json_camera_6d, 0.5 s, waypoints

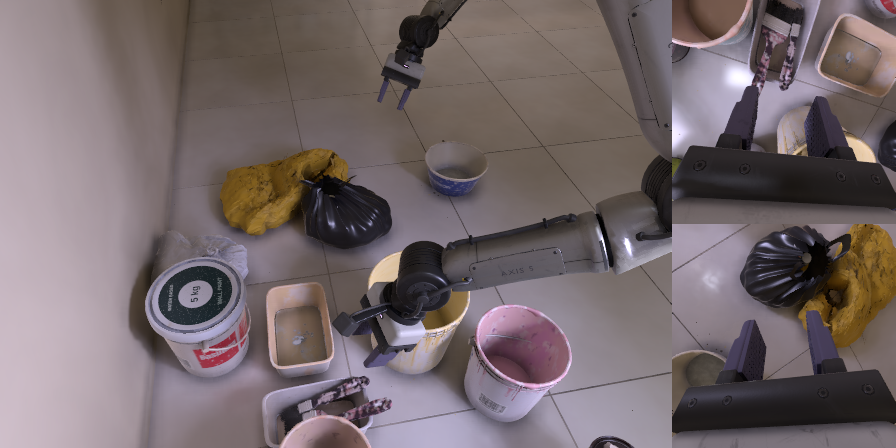R 136 -304 1170, -36 90 24, -93 -36 -3, 42. L 55 191 753, -38 70 61, -32 -72 62, 47. Base. Camera 953, 0 -70 -71
{"right": {"position": [0.136, -0.304, 1.170], "rotation": [-0.060, 0.239, -0.969, -0.932, -0.362, -0.032], "gripper": 0.042}, "left": {"position": [0.055, 0.191, 0.753], "rotation": [-0.866, -0.041, -0.498, -0.321, -0.718, 0.618], "gripper": 0.047}, "base": [0.000, 0.000, 0.000]}

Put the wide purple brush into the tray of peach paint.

{"right": {"position": [0.136, -0.304, 1.171], "rotation": [-0.060, 0.239, -0.969, -0.931, -0.362, -0.032], "gripper": 0.042}, "left": {"position": [0.097, 0.265, 0.795], "rotation": [-0.829, -0.279, -0.485, -0.166, -0.705, 0.690], "gripper": 0.047}, "base": [0.000, 0.000, 0.000]}
